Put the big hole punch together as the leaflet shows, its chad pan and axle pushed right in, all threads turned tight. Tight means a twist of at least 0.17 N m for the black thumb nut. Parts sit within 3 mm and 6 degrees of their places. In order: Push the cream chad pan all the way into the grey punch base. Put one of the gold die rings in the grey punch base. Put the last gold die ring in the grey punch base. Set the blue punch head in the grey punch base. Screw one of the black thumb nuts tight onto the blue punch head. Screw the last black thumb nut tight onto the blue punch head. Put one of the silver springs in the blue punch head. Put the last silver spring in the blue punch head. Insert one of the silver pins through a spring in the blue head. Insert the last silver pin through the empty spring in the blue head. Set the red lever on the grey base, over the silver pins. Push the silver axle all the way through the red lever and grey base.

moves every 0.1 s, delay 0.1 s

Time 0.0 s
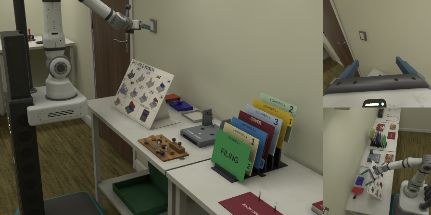C520 R471599847544528585589494455110e371534769

hold
B499500497
B496500491
B492500480
B488500466
R500499499 B484500453
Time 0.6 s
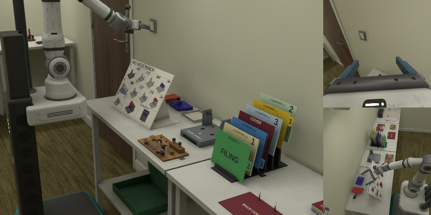C520 R471599845545529584589494454110e370534768

R501500499 B480501440
B476501428
R499500499 B472501417
R500500499 B470501407
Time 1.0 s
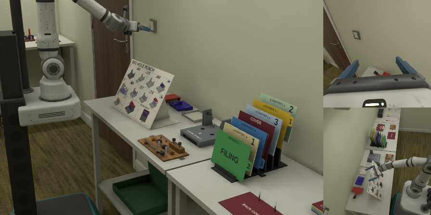C520 R472599831554529579584494446110e364534764

B468502395
R501500499500501500500 B466503385
B465504379
R499499500 B464504375
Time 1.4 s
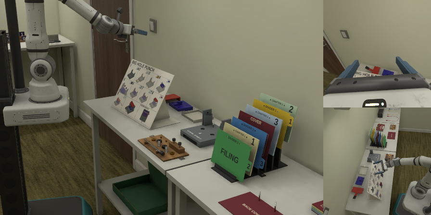C520 R470599804567529568572494431110e352534759

B465504373
B463507372
R498500502 B462508375
B465504384
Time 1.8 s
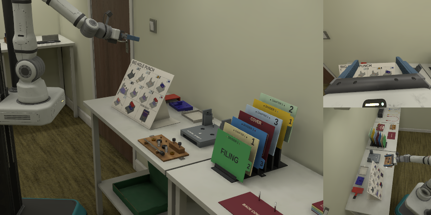C520 R464599769583529549552494415110e337534756

B467505386
B466509396
R496497509 B470506409
B475502420
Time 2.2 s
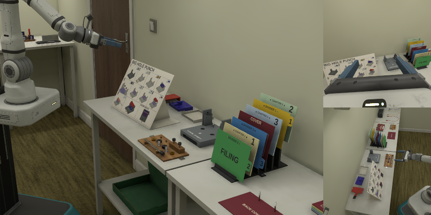C520 R446598737593528524527493404110e320534756

B477506431
R499499507 B481506444
R500499505 B487503456
R503502494 B490505466
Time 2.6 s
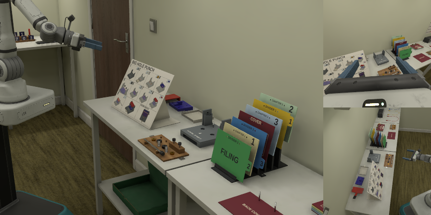C520 R433598720595528510512493401110e313534757

R501500502500499500500 B494506478
B498505489
R501501498 B505505490
B514505484
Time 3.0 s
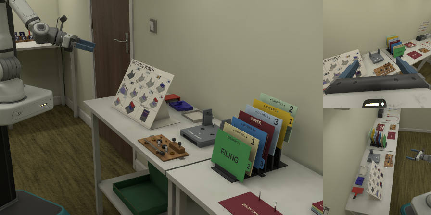C520 R427599712596528504507493400110e310534758

B524505473
B532504458
R500500497 B540503441
B547501426
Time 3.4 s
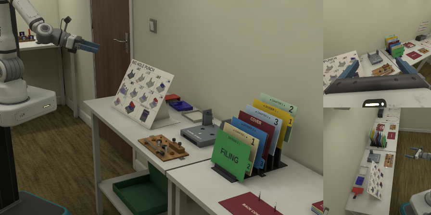C520 R433599706596528504506494400110e316534753

B552499415
R501501498 B555498408
B556497406
B555495408
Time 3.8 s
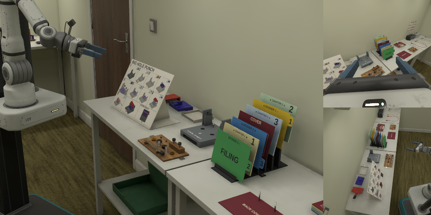C520 R442599680596529493494494400110e331534741

B552494411
B548493417
R499499501 B542491430
B534490445
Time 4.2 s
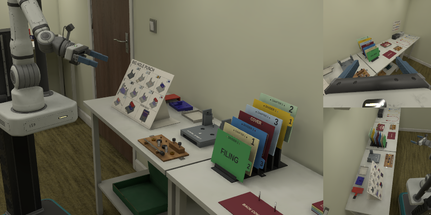C520 R444599646593529477478494403110e345534725

B525490462
R500499503 B517488485
R501500502
B503486512
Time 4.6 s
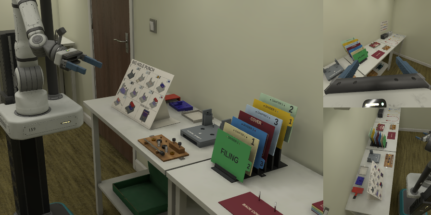C520 R440599625589529465465494406110e351534715

R499499503 B502487518
B504487526
R501501499 B505487536
B507487548
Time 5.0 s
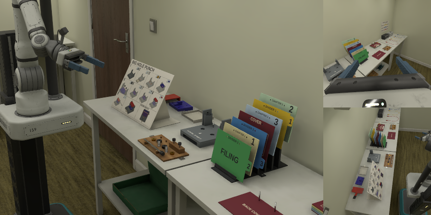C520 R442599626590528466467494406110e352534715

R500499501 B509487561
R501500501 B510488573
B512488586
R501500501 B513489597
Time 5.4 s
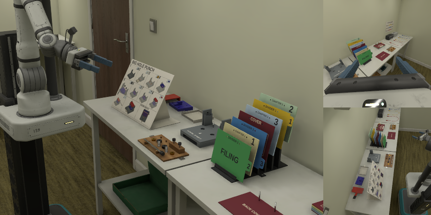C520 R452599630592528473474494404110e355534712

R501500500500499500500 B515490607
B515491618
R500500501 B516492628
B518493634
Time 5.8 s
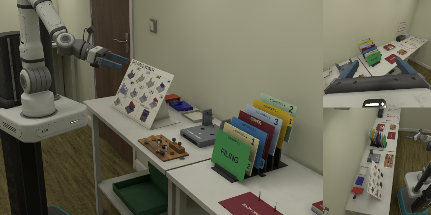C520 R469599643595529489490494401110e360534709

B519495639
R502501500 B519495646
B518496651
B521500649
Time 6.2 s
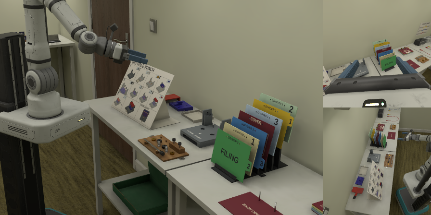C520 R489599671595528513516494401110e369534707

B521501646
B519497642
B522503638
B525506630
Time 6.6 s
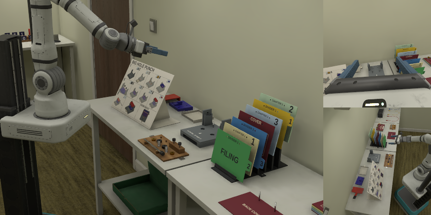C520 R500599702589528536540494408110e375534707

B519499618
B519501616
B520507604
B518504597
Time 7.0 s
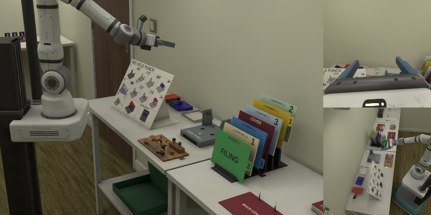C520 R506598743574528562566494425110e386534711

R499499496 B516502593
B519507585
B517507576
R503502504 B513502564
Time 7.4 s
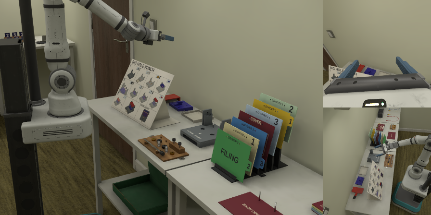C520 R503598769561528574578494438110e390534714

B511504559
B510507548
B506505540
R499498495 B504505533
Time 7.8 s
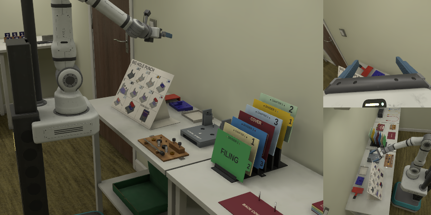C520 R500599789550529582586494450110e395534717

B502507522
R501502503500501500500
R501500499
hold
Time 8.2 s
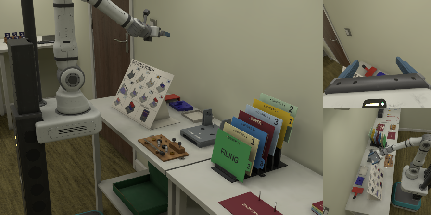C520 R497599795546529584589494454110e396534717

hold
hold
hold
hold
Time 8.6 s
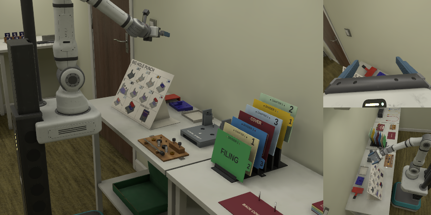C520 R497599794546528584588494454110e396534717

hold
hold
B500500500
R500496500e500496500
R500488500e500488500
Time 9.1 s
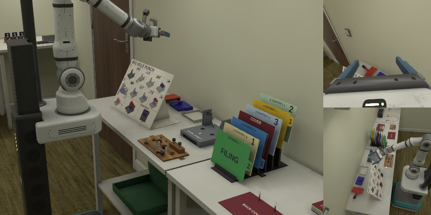C520 R497599794546528584589494454110e396534717

R500479500e500480500
R500474500e499477499
R500474500e498477499
R500476500e499478500
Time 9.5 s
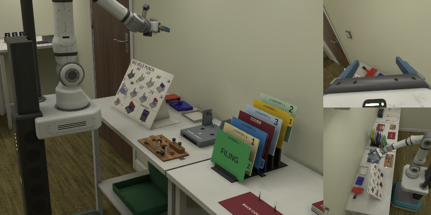C520 R497592794546528584589494454110e396527717

R500482500e502478501
R500491500e503486501
hold
hold
